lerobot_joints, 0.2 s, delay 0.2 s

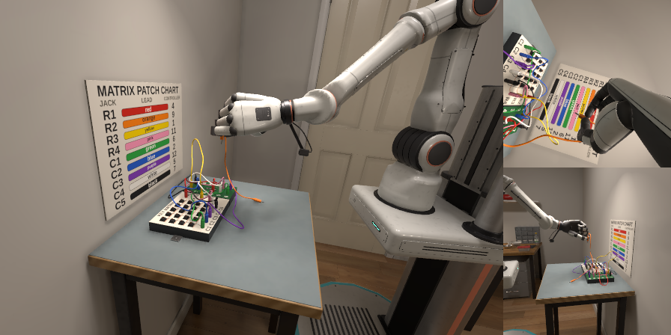R joints -10 -3 138 36 -39 -82, 658 -2 269, 68 -63 -37, 70 71 8, 0, tips 28 54 155, 26 78 157, 9 64 88, -14 61 80, -31 59 72. Torso joints 516. Base. Camera 557 677 413, 0 -94 -34, -100 -3 9
{"j1.pos": -9.9, "j2.pos": -2.9, "j3.pos": 137.9, "j4.pos": 36.3, "j5.pos": -38.6, "j6.pos": -82.1, "grip.pos": 0, "thumb_x.pos": 27.7, "thumb_y.pos": 54.0, "thumb_z.pos": 155.2, "index_x.pos": 26.1, "index_y.pos": 77.9, "index_z.pos": 156.7, "middle_x.pos": 9.4, "middle_y.pos": 64.0, "middle_z.pos": 88.5, "ring_x.pos": -14.1, "ring_y.pos": 61.0, "ring_z.pos": 79.5, "little_x.pos": -31.4, "little_y.pos": 59.2, "little_z.pos": 72.0, "t1.pos": 516.2, "forward.pos": 0.0, "left.pos": 0.0, "turn_left.pos": 0.0}

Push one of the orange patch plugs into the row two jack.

{"j1.pos": 0.9, "j2.pos": 3.6, "j3.pos": 134.2, "j4.pos": -5.8, "j5.pos": -38.1, "j6.pos": -50.5, "grip.pos": 0, "thumb_x.pos": 29.8, "thumb_y.pos": 79.0, "thumb_z.pos": 139.2, "index_x.pos": 31.0, "index_y.pos": 56.0, "index_z.pos": 142.7, "middle_x.pos": 9.3, "middle_y.pos": 64.0, "middle_z.pos": 87.7, "ring_x.pos": -14.2, "ring_y.pos": 61.0, "ring_z.pos": 79.4, "little_x.pos": -30.8, "little_y.pos": 59.2, "little_z.pos": 72.1, "t1.pos": 516.2, "forward.pos": 0.0, "left.pos": -0.2, "turn_left.pos": 0.0}
